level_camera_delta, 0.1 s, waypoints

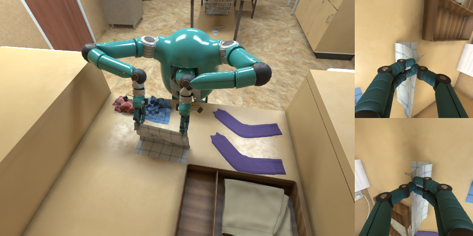R -231 730 587, -11 86 -50, 18 51 84, 0, tips 0 -4 142, 12 7 144, -12 6 145. L -7 729 527, -11 86 -50, -19 -51 -84, 0, tips 0 3 142, 12 -5 146, -12 -4 144. Base. Camera 878, -4 77 64, 100 5 0

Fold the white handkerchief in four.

R501482505503500500500t500514492i500487494m500487494 L501482505503499499501t500485491i500515492m500512494 B500500500
